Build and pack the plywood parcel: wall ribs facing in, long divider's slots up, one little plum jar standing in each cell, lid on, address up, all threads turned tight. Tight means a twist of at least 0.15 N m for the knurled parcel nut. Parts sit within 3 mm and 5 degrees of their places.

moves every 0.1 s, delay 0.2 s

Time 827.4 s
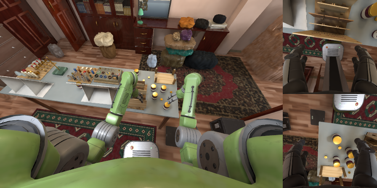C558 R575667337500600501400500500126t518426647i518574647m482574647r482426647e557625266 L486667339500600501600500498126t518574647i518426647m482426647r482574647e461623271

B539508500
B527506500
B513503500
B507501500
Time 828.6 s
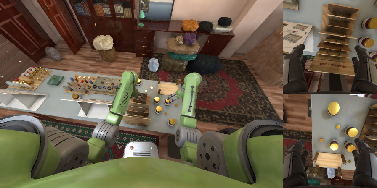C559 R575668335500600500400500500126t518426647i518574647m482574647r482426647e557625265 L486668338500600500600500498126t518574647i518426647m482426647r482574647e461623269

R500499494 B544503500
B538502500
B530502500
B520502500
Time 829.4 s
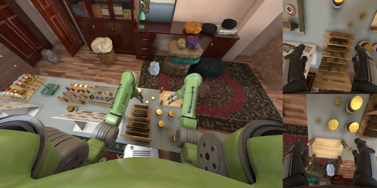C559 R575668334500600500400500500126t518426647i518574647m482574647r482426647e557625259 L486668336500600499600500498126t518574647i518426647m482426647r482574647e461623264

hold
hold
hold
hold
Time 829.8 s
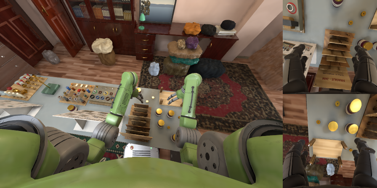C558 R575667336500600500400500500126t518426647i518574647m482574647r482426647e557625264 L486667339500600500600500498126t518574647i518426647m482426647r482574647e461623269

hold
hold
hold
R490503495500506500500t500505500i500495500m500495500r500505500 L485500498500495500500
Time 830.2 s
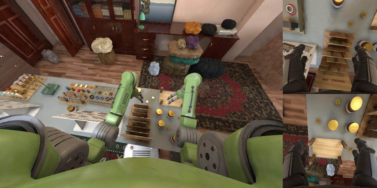C559 R575668335500600500400500500126t518426647i518574647m482574647r482426647e557625262 L486667337500600500600500498126t518574647i518426647m482426647r482574647e461623266

R478507491500513500500t500511500i500489500m500489500r500511500 L468501498500490500500
R467511487500519500500t500511500i500489500m500489500r500511500 L452501497500486500500
R462512483500522500500t500509499i500489499m500489499r500511499 L444501495500484500500
R459513481500524500500t500507500i500489500m500489500r500511500 L439500494500482500500
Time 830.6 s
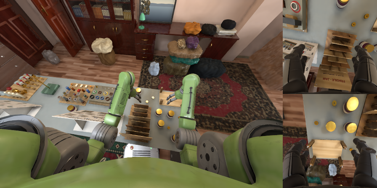C558 R570669333500600500401500511115t518434647i518565647m482565647r482435647e554625258 L478667337500600500600500507126t518574647i518426647m482426647r482574647e458623264

R459513481500524500500t500505500i500489500m500489500r500511500 L438501494500481501500
R460514482500524501500t500506500i500488500m500488500r500512500 L438501495500481501500
R461514482500524501500t500507500i500489500m500489500r500511500 L439501496500481501500
R461514482500524501500t500508500i500489500m500489500r500511500 L439501496500481501500
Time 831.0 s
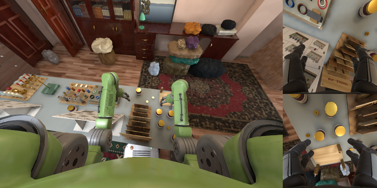C558 R554674326501600500410501544093t518443647i518552647m482552647r482448647e553625249 L454667336501600500595499532126t518574647i518426647m482426647r482574647e454624261

R460513482500524501500t500508500i500488500m500488500r500512500 L439501495500482501500
R459512482500525501500t500509500i500488500m500488500r500512500 L444501495500483501500
R459512481500525501500t500509500i500488500m500488500r500512500 L453501496500486501500
R460512481500524501500t500509500i500488500m500488500r500512500 L468501497500490502500
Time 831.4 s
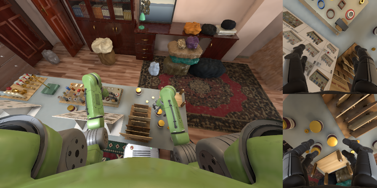C558 R537679319501600500430500572069t518453647i518538647m482538647r482462647e553624243 L429667334501600500583499556126t518574647i518426647m482426647r482574647e448623262

R460511482500524501500t500511500i500488500m500488500r500512500e501499499 L482500498500494502500
R460511481500525501500t500512500i500493500m500493500r500507500e500500501 L493500499
R460511481500525501500t500512500i500494500m500494500r500506500
R460510482500525501500t500512500i500496500m500496500r500504500
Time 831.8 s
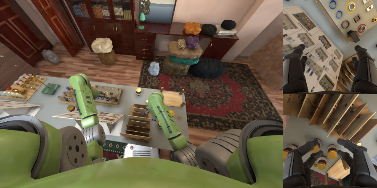C558 R520683312501600501460500591042t518466647i518524647m482524647r482476647e554623242 L417667333500600500575500566126t518574647i518426647m482426647r482574647e446623264

R460510482500525501500t500503499i500493498m500493498r500507498
R461511482500524502500t500509497i500483494m500483494r500517494
R465512484500521502500t500501500i500499500m500499500r500501500
R474515488500516501500t500507499i500495499m500495499r500505499
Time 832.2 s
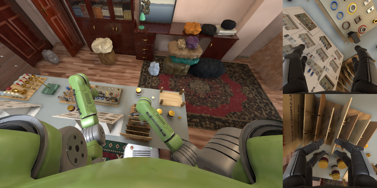C558 R504688304501600501494500600024t518477646i518517646m482517646r482483646e552623245 L417667333500600500575500566126t518574647i518426647m482426647r482574647e446623264

R483517492500510501500t500500502i500509503m500509503r500491503
R492515496500505501500t500500501r500494502
R498510499
hold
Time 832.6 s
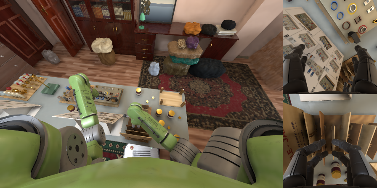C558 R494693300501600501514499599014t518483646i518513645m482513645r482487645e550623247 L417667333500600500575500566126t518574647i518426647m482426647r482574647e446623264

Ri500501500m500501500
hold
hold
hold
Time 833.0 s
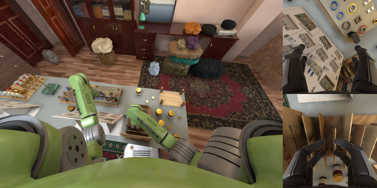C558 R494695300500600500515499599022t518481647i518519647m482519647r482482647e549624247 L417667333500600500575500566126t518574647i518426647m482426647r482574647e446623264

hold
R501502500 L501502498
hold
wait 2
R505497503
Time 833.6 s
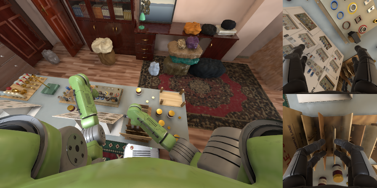C558 R494696300500600500515500599022t518481647i518519647m482519647r482482647e549624247 L417667333500600500575500566126t518574647i518426647m482426647r482574647e446623264

R509494506
R511496508499499500500
R511501506
R507504504
R503505501
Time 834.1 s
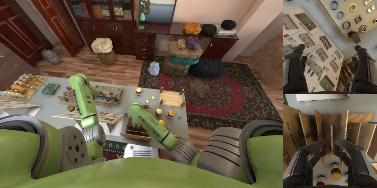C558 R497694303500600500514500599022t518481647i518519647m482519647r482482647e550624247 L417667333500600500575500566126t518574647i518426647m482426647r482574647e446623264

hold
hold
hold
R501508499t500505500i500495500m500495500r500505500
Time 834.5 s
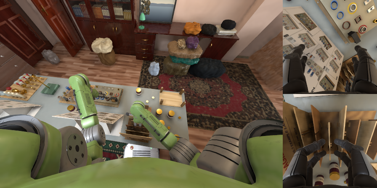C558 R498695304500600499514501599022t518481647i518519647m482519647r482482647e549624247 L417667333500600500575500566126t518574647i518426647m482426647r482574647e446623264

R501515499
R501517499t500505500i500495500m500495500r500506500
R501514499501501501500t500505500i500495500m500495500r500506500
R501509499t500505500i500495500m500495500r500506500
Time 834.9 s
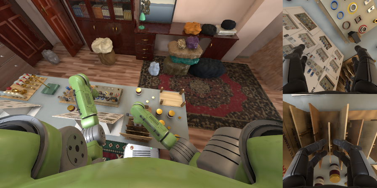C558 R498699304500600499514501599014t518485647i518515647m482515647r482485647e549625248 L417667333500600500575500566126t518574647i518426647m482426647r482574647e446623264

Rt500505500i500495500m500495500r500506500
Rt500505500i500495500m500495500r500506500
Rt500505500i500495500m500495500
Rt500504498i500494497m500494497r500507497
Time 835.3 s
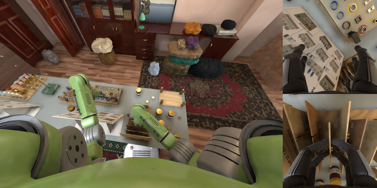C558 R498701304500600500515500599003t518491647i518510647m482510647r482492647e549626247 L417667333500600500575500566126t518574647i518426647m482426647r482574647e446623264

R500500499t500512493i500482490m500481490r500519489
R500493499t500520488i500471482m500471482r500530481
R501483499t500522487i500468480m500468480r500532478
R501468499
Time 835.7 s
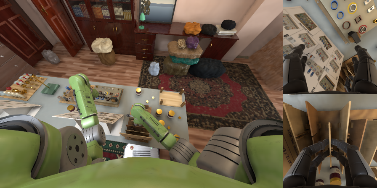C558 R498701304500600500515500599000t518493646i518508646m482508646r482494647e550626247 L417667333500600500575500566126t518574647i518426647m482426647r482574647e446623264

R501457499500499500500r500531479
R505451502500498499500i500469481e501486500
R512452506499495499500r500531480e500489500
R526464514499490500500
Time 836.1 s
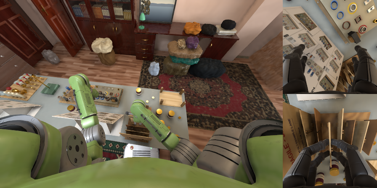C558 R499684304499600501514499599000t518494646i518508646m482508646r482494646e551621246 L417667333500600500575500566126t518574647i518426647m482426647r482574647e446623264

R539479522499484500500 L501501500
R550492527500480499500
R555498531500477499500
R557500532500476499500
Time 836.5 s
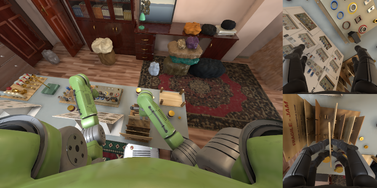C558 R513673312499600500494500600000t518494646i518508646m482508646r482494646e552620246 L417668333500600500575500566126t518574647i518426647m482426647r482574647e446624264

R558501532500476499500
R558501532501476499500
R558500532501476499500
R558500532501476499500
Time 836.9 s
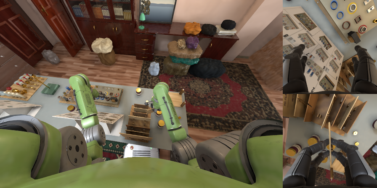C558 R536673325499600499461500592000t518494646i518508646m482508646r482494646e551622251 L417668333500600500575500566126t518574647i518426647m482426647r482574647e446624264

R557500532501476499500e507507532 Le500498501
R558500532501476499500
R559499532501476499500
R558498532501476499500
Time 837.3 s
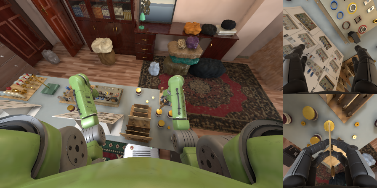C558 R559672339499600499432500574000t518494646i518508646m482508646r482494646e554624263 L417667333500600500575500566126t518574647i518426647m482426647r482574647e446622263

R557499532501476499500
R558499532501476499500
R557499532501476499500
R557500532501476499500
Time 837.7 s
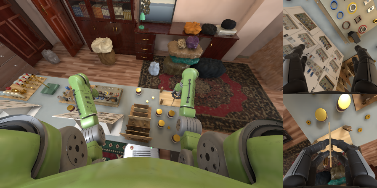C558 R579671350499600499414499551000t518494646i518508646m482508646r482494646e560623275 L417667333500600500575500566126t518574647i518426647m482426647r482574647e446622263

R553501529502478499500
R543507523502482499500
R530512516502487499500
R516516508501493499500
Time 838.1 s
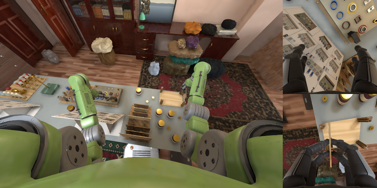C558 R601672363499600499402499521000t518494646i518508646m482508646r482494646e571618291 L417667333500600500575500566126t518574647i518426647m482426647r482574647e446622263

R506516503501497499500
R500512500
R499507499
hold
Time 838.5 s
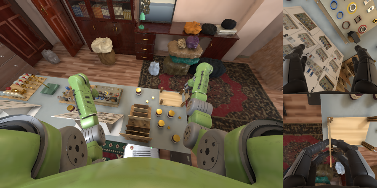C558 R607678366499600499401499512000t518494646i518508646m482508646r482494646e576617296 L417667333500600500575500566126t518574647i518426647m482426647r482574647e446622263

hold
R500500500
hold
hold
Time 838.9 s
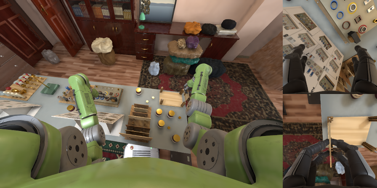C558 R607679366499600500401499512000t518494646i518508646m482508646r482494646e576618296 L417667333500600500575500566126t518574647i518426647m482426647r482574647e446622263

hold
hold
hold
R499500499
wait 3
R499500499498501500500
R499500498496501501500
R499502499
R500505499498500500500
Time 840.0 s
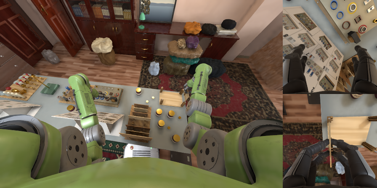C558 R607679366499600498401500513000t518494646i518508646m482508646r482494646e576617297 L417667333500600500575500566126t518574647i518426647m482426647r482574647e446622263

R500505500
R500503501
R500502500502500500500
R499503498503500500500
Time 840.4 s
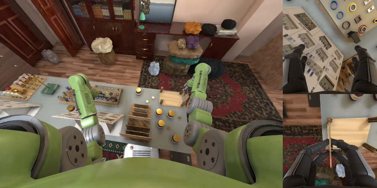C558 R607680366499600495401499513000t518494646i518508646m482508646r482494646e577616298 L417667333500600500575500566126t518574647i518426647m482426647r482574647e446622263

R499505496504500500500
R499506496503500499500
R500505497502500499500
hold
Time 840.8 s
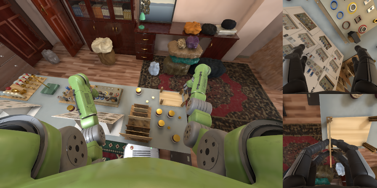C558 R607682366499600499401499513000t518494646i518508646m482508646r482494646e576619295 L417667333500600500575500566126t518574647i518426647m482426647r482574647e446622263

hold
hold
R499508499
R499516498
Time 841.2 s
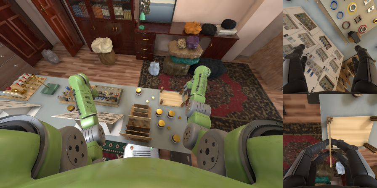C558 R607683366500600500401500513000t518494646i518508646m482508646r482494646e576620295 L417667333500600500575500566126t518574647i518426647m482426647r482574647e446622263

R499525498
R500529499
R500530499
R500527499
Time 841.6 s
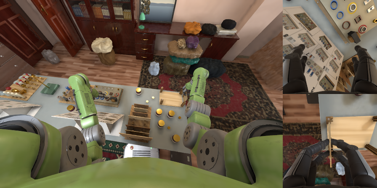C558 R607688366500600500401500513000t518494646i518508646m482508646r482494646e576621295 L417667333500600500575500566126t518574647i518426647m482426647r482574647e446622263

R500522499
R500515499
R499507499
hold
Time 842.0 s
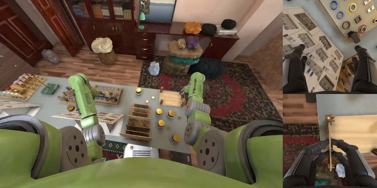C558 R607699365499600500401499513000t518494646i518508646m482508646r482494646e576622296 L417667333500600500575500566126t518574647i518426647m482426647r482574647e446622263

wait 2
Rt500511495i500483492m500483492r500517492
Rt500499500i500499500m500499500r500501500
Ri500501500m500501500r500499500
R500502499t500499500i500501500m500501500r500499500
Rt500499499i500502499m500502499r500499499
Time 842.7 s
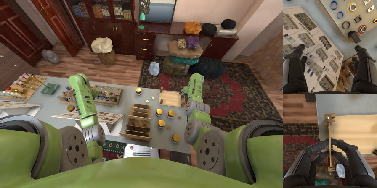C558 R607701366500600500401500513000t518492646i518509646m482509647r482493647e576622296 L417667333500600500575500566126t518574647i518426647m482426647r482574647e446622263

Rt500498499i500502499m500502499r500498499
Rt500495500i500505500m500505500r500494499
Rr500494500
Ri500503501m500502501
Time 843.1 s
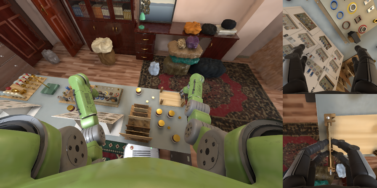C558 R607701366500600500401500513004t518491646i518511646m482511646r482491646e576622296 L417667333500600500575500566126t518574647i518426647m482426647r482574647e446622263

hold
R500495499t500499500
R500487499
R496477497500499500500
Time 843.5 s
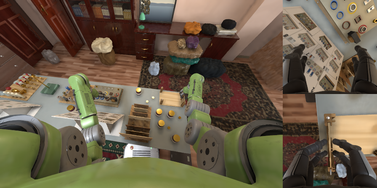C558 R607701365500600500401500513013t518486646i518515647m482514647r482486646e576622296 L417667333500600500575500566126t518574647i518426647m482426647r482574647e446622263

R489469492499496501500
R478469484498491501500
R464477474497486501500
R453487465496482501500e474517469
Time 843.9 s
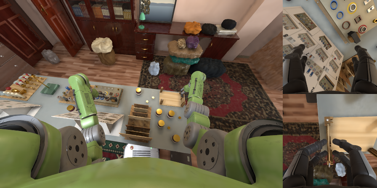C558 R605693364499600500401499511013t518486646i518515647m482514647r482485646e574623293 L417667333500600500575500566126t518574647i518426647m482426647r482574647e446622263

R447494461496479502500e473517466
R445498460495478502500e475514466
R445499459495478502500
R445499459495478503500
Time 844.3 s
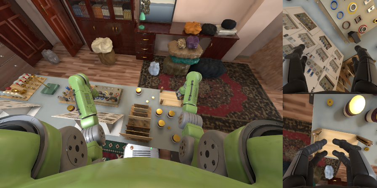C558 R586686350499600496401498483013t518486646i518515647m482514647r482485646e562631277 L417667333500600500575500566126t518574647i518426647m482426647r482574647e446622263

R445498459495478504500
R445497459495478504500
R445496459495478504500
R445495460495478504500
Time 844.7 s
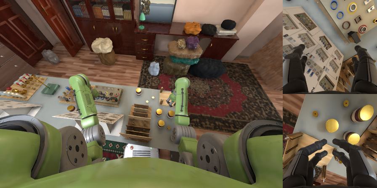C558 R566685336499600491409495458013t518486646i518515647m482514647r482485646e556634265 L417668333500600500575500566126t518574647i518426647m482426647r482574647e446623263

R444494461495478505500
R443493464495478505500e496481481
R441492466495478506500e497479487
R441491468495479506500e497479493
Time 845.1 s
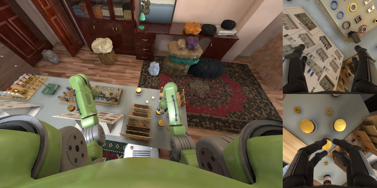C558 R541681318498599485430488430013t518486646i518515647m482514647r482485646e552630251 L417668333500600500575500566126t518574647i518426647m482426647r482574647e446623264

R442491467495479506500e497483496
R444489464496480506500
R446489459496480507500
R452493457496481507500
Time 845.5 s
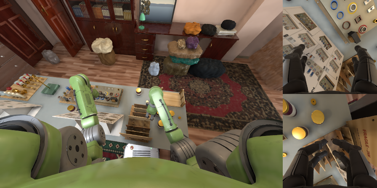C558 R517677305498598479455480413013t518486646i518515647m482514647r482485646e550624248 L417668333500600500575500566126t518574647i518426647m482426647r482574647e446623264

R460502458496482506500
R471517465497486505500
R483536477498491503500
R492545488498496502500
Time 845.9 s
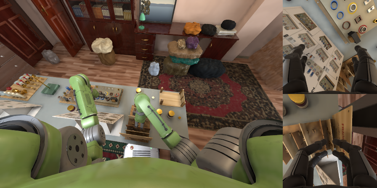C558 R500675290497597474477474406013t518486646i518515647m482514647r482485646e550623247 L417668333500600500575500566126t518574647i518426647m482426647r482574647e447623264

R497544495
R500533498
R501521499
R501510499
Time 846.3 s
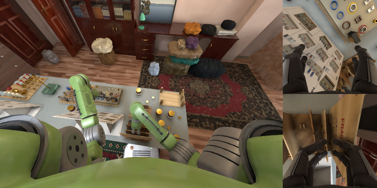C558 R495690284497596471486471405013t518486646i518515647m482514647r482485646e550630246 L417668333500600500575500566126t518574647i518426647m482426647r482574647e447623264

R500504499
hold
hold
hold
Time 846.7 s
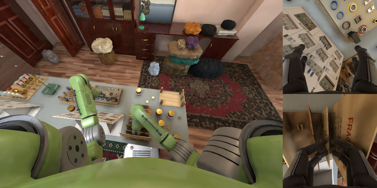C558 R495695284496596472486471405013t518486646i518515647m482514647r482485646e550632246 L417668333500600500575500566126t518574647i518426647m482426647r482574647e447623264

hold
hold
R502502499
hold
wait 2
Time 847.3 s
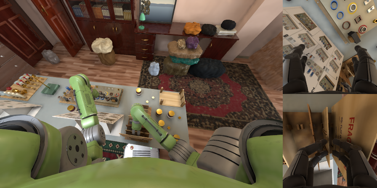C558 R495696284496596472486471405013t518486646i518515647m482514647r482485646e551632246 L417668333500600500575500566126t518574647i518426647m482426647r482574647e447623264

hold
R501508499t500504500i500496500m500495500r500504500
R501514499i500495500
R501516499t500504500i500495500m500494500r500504500
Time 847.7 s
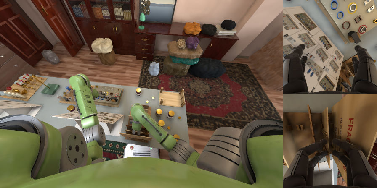C558 R495696284496596472486471405013t518486646i518515647m482514647r482485646e551632246 L417668333500600500575500566126t518574647i518426647m482426647r482574647e446623264

R501512499t500504500i500495500m500494500r500505500
R501507499501500501500t500504500i500495500m500494500
Rt500499500i500495500m500499499r500505500
Rt500503498i500493496m500491495r500506497
